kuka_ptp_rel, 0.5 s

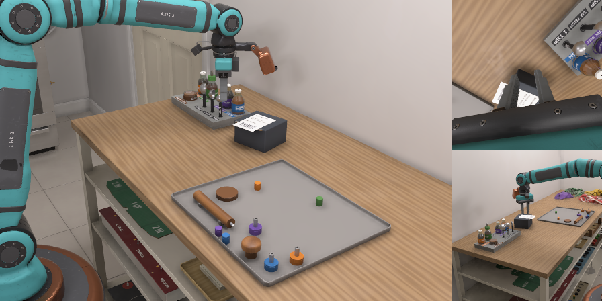R joints -13 8 94 0 77 32, 723 159 144, 0 1 -100, 33 94 1, 28. Base. Camera 275 -1255 680, 28 86 -44, 95 -30 0

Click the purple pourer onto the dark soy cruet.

PTP_REL {A1 12.01, A2 -2.95, A3 4.73, A4 0.12, A5 -1.28, A6 -11.44}
